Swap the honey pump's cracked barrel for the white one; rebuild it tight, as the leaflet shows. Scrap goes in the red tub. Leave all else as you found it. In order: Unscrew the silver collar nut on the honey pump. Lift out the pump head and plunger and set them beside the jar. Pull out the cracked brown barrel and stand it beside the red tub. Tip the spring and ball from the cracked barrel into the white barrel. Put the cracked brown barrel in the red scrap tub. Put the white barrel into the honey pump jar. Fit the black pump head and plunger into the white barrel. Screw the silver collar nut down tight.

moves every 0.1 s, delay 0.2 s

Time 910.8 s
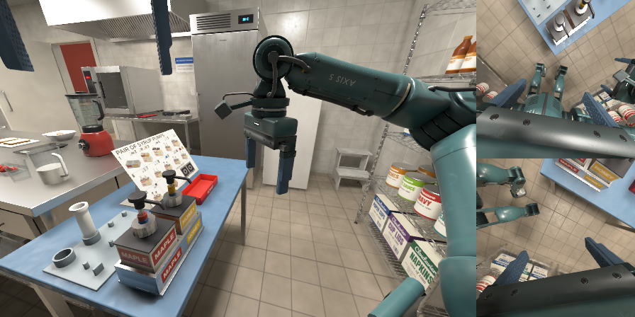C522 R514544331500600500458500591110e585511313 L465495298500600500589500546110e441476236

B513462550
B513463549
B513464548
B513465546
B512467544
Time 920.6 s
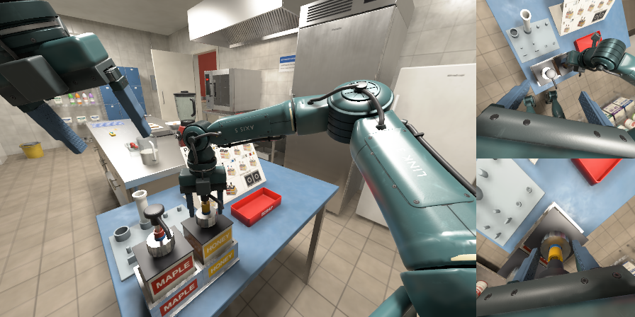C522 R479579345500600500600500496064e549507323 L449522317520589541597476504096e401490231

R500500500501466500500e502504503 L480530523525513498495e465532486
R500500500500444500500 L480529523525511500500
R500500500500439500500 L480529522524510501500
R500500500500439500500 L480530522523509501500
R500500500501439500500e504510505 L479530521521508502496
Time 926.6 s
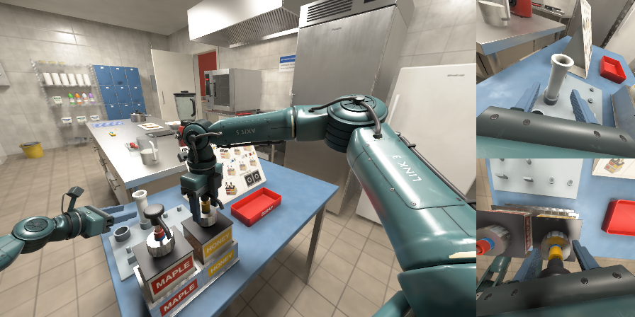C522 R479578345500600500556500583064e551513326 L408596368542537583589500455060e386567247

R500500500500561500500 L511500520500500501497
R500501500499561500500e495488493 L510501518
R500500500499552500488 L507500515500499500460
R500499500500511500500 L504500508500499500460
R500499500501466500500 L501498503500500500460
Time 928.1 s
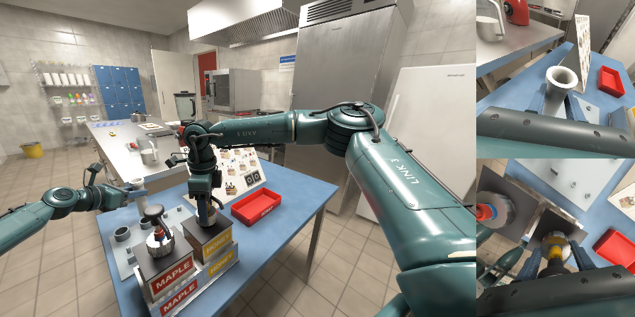C522 R479578344500600500491500600057e551516327 L414584380542538583589500455033e395559259

R500501500500557500500
R500501499500561500500e497489495
R500500500500561500500
R500500500499560500500
R500500500499560500500e496488494
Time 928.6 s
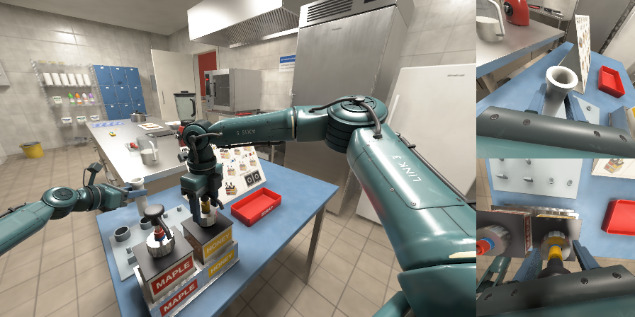C522 R479578345500600500565500576064e551512326 L414584380542538583589500455033e395559259

R500500500500561500500
R500499499500561500500
R500500499500553500487
R500500500500511500500
R500500500500466500500
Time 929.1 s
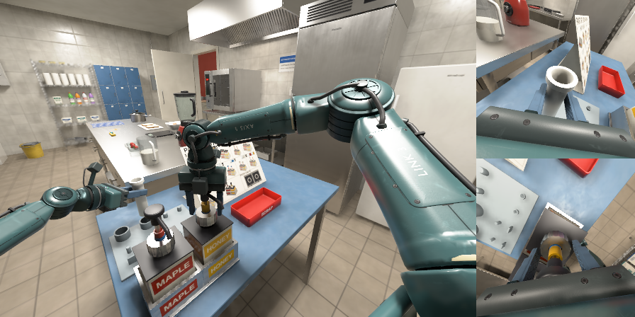C522 R479578344500600500599500487064e549507323 L414583380542538583589500455033e395559259

R500500500500444500500e503510506
R500500500500440500500
R500500500501439500500
R500500501501439500500
R500500501500439500500e502509504
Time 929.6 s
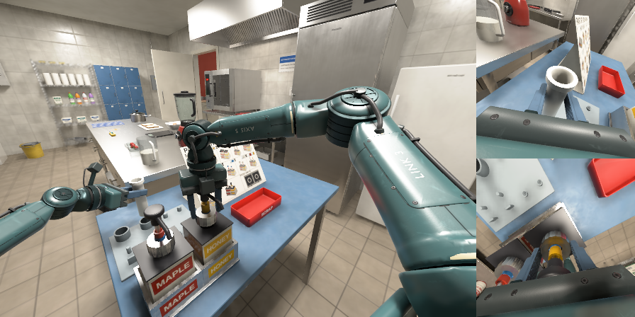C522 R479578344500600500585500552057e550510325 L414584380542538583589500455033e395560259

R500500500500439500500
R500500500501439500500
R500500500501447500510
R500500500500489500507
R500500500500534500500e499492497
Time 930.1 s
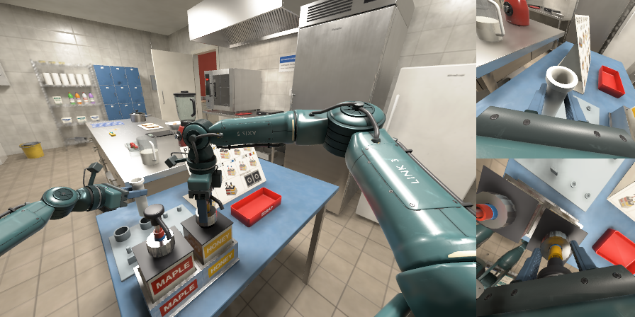C522 R479578344500600500483500599061e552517328 L414584380542538583589500455033e395559259

R500500500500556500500
R499499500500560500500
R500500500500561500500
R500500500500561500500e497488494
R500500500500561500500
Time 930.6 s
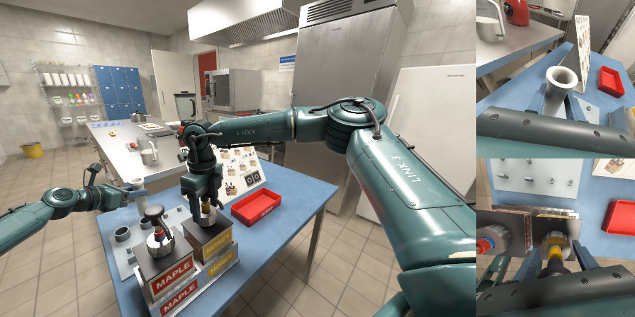C522 R479578345500600500556500583064e551514327 L414584380542538583589500455033e395560259

R499500500500561500500
R500500500499561500500e495487493
R500500500500553500487
R500499500500511500500
R501500500500466500500
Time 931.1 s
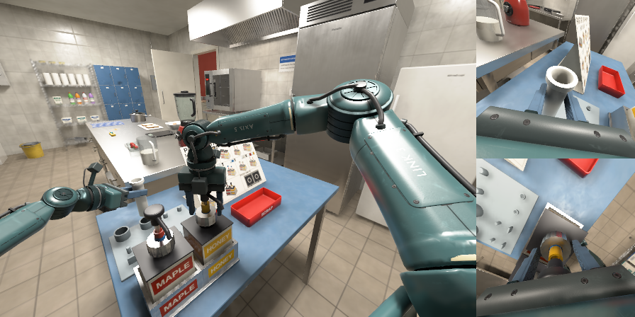C522 R479578345500600500598500478059e548506323 L414584380542538583589500455033e395560259

R500500500500443500500
R500500500500439500500
R500500500500439500500e504510505
R500500500500439500500
R500500500501439500500
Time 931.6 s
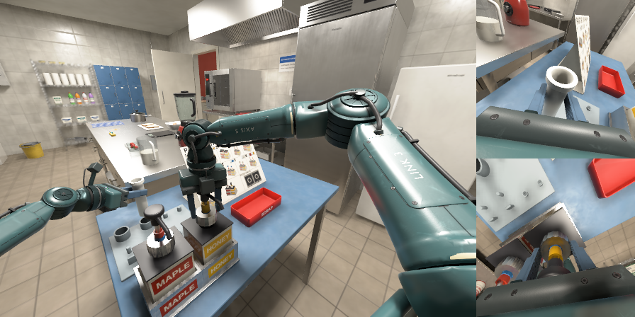C522 R479578345500600500579500562057e550512326 L414584380542538583589500455033e395560259

R501500500501439500500
R501500500500439500500e503508503
R501500500500444500500
R500500500500464500500
hold
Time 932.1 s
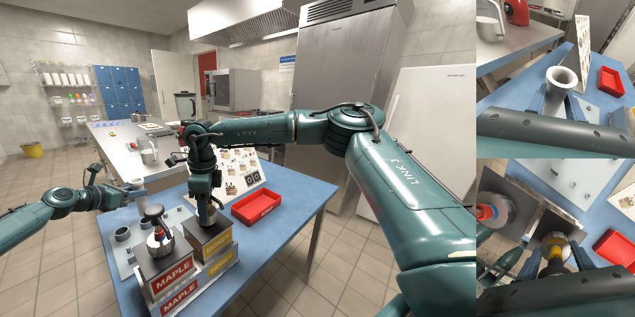C522 R479578345500600500482500598057e552517328 L414584380542538583589500455033e395560259

hold
hold
R500500500500525500510 L508494499503503503500
R500500500500549500507 L516489498505506507500
R500500500500560500500e497488495 L522485498508509511500e498493500
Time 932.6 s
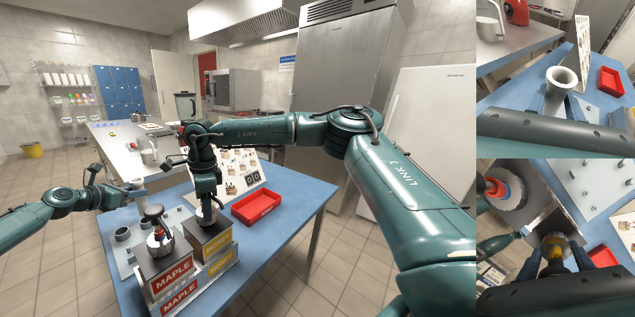C522 R479578344500600500473500596057e552517328 L414583380542538583589500455033e395559259

R500500500500561500500 L524483497510510513500
R500500500500561500500 L523484497510511513500
R500500499500561500500 L522484497511511513500
R500500500499561500500e496487494 L523484497511511513500
R500500500499561500500 L523484497512511513500
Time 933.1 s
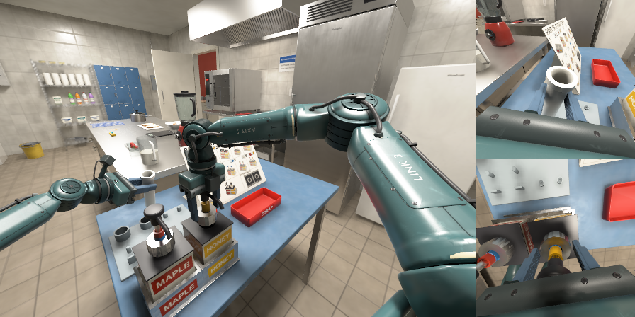C522 R479578345500600500581500559064e551511325 L427574378549534580575530441033e394557259

R500500500500561500500 L523483497512511513500
R500500500500552500488 L524484497512510512500
R500500500500511500500 L521485497510508510500
R500499500500466500500 L517488498507506507500
R500500500500444500500e503509505 L510493499504503504500
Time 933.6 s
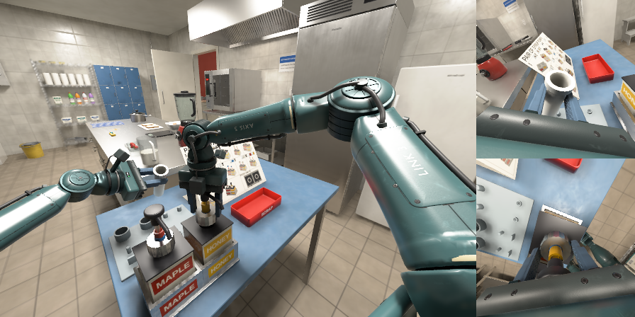C522 R479578345500600500598500481058e549507323 L439566377557529577554557438033e396557261

R500500500500439500500
R500500500501439500494
R500500500501439500500
R500500500501439500500
R500500500500439500500e501508504
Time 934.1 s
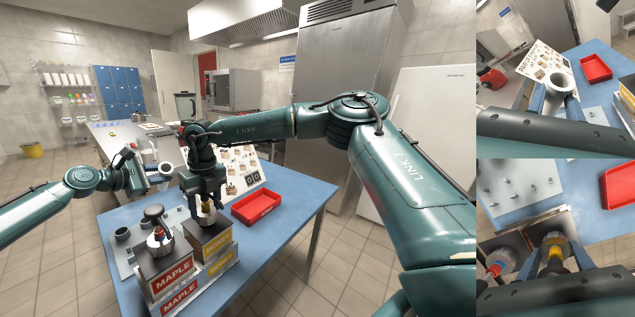C522 R479578344500600500563500577057e551513326 L442564377558529576550561439033e396557261

R500500500500439500500
R500499500501447500510
R500500500501489500507
R500500500500534500500
R500500500500556500500e498489495
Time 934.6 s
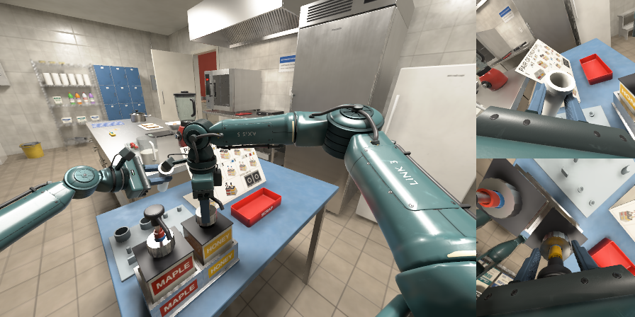C522 R479578344500600500480500598065e552517328 L442565377558529576550561439033e396557261

R500500500500561500500
R500500500500561500500
R500500500499561500500
R500500500499561500500e496487494
R500501499500561500500
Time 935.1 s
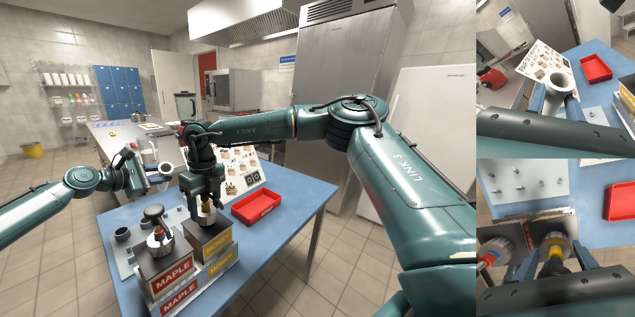C522 R479578345500600500580500559064e551512326 L442564377558529576550561439033e396557261

R500500499500561500500
R500500500500552500487
R500500500500511500500
R500500500500467500500
R500500500500444500500e503510505
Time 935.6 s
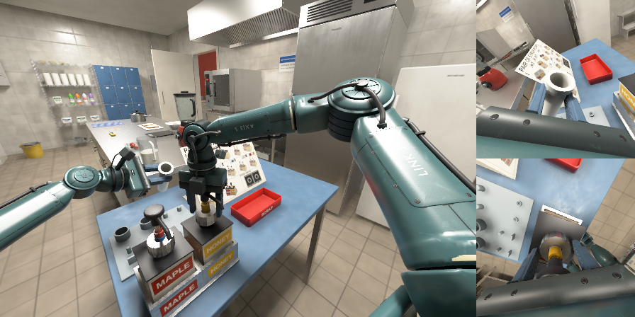C522 R479578345500600500597500476060e549507323 L442565377558529576550561439033e396557261

R500500500500439500500
R500500500500438500500
R500500501501439500500
R500500501501439500500e502509504
R500500501501439500500
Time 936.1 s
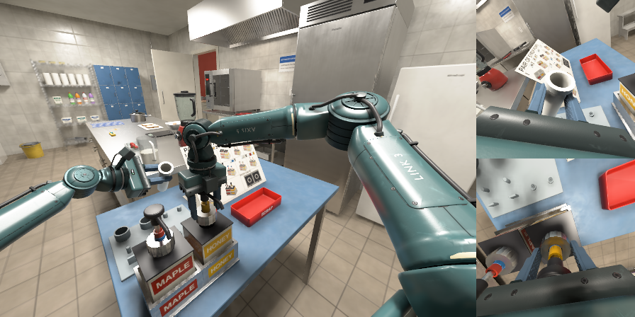C522 R479578344500600500563500577057e551513326 L442564377558529576550561439033e396557261

R500500500501439500500
R500500500501447500510
R500500500501489500507e500499500
R500500500500534500500
R500500500500556500500
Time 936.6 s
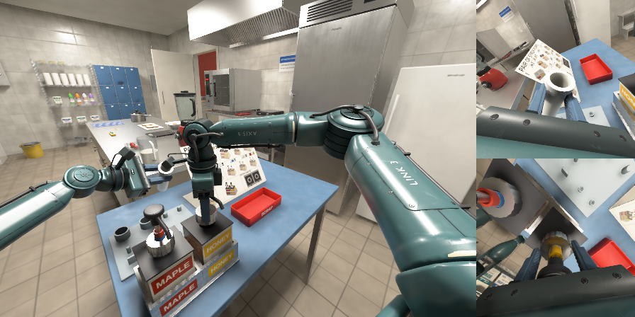C522 R479578344500600500486500599067e552517328 L442564377558529576550561439033e396557261

R500500500500561500500
R500500500500561500500e497487494
R500500500500561500500
R500500500500561500500
R499501500499561500500
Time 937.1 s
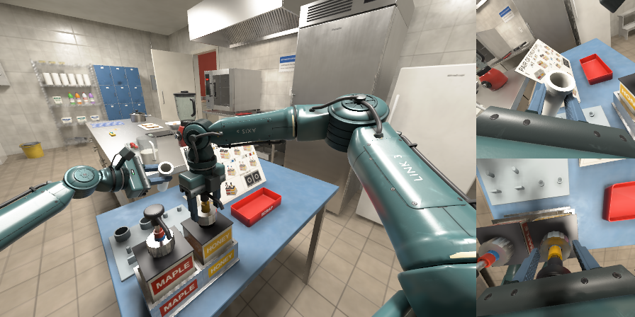C522 R479578345500600500580500559064e551511325 L442564377558529576550561439033e396557261

R500500499499561500500e495487493
R500500500500552500487
R500499500500511500500
R500500500500467500500
R500500500500444500500
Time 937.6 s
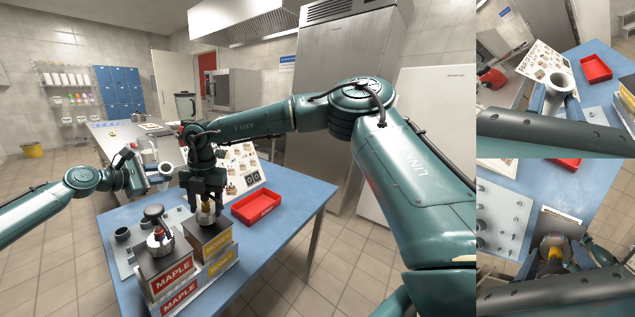C522 R479578345500600500597500476057e549507323 L442564377558529576550561439033e396557261

R500500500501439500500
R500500500500439500500e503509505
R500500500500439500500
R500499500500439500500
R500499500501439500500
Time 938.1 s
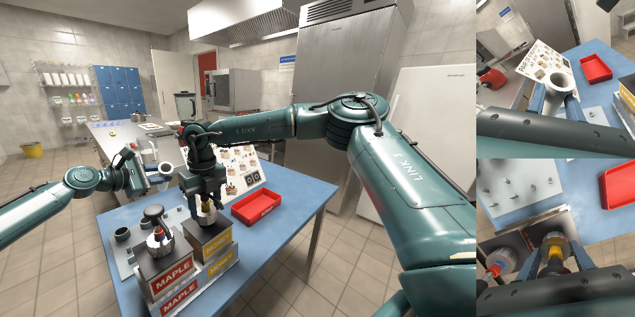C522 R479578345500600500564500577057e551513326 L442565377558529576550561439033e396557261

R500499501501439500500e502508503
R500499500500443500500
R500499500500464500500
R501499500500486500500
R500499500
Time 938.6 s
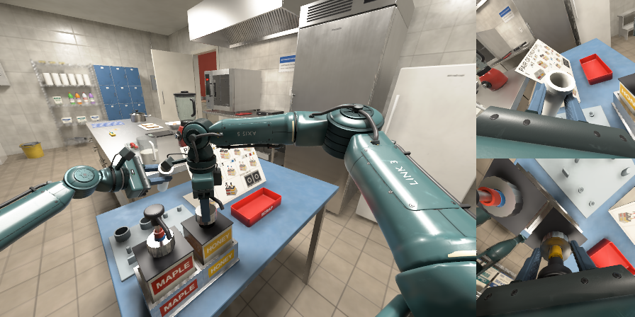C522 R479578345500600500472500596057e552518328 L442564377558529576550561439033e396557261

hold
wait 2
R500501500500500500510
R500502500500502500507
R500500500500507500500
R500496500500514500500
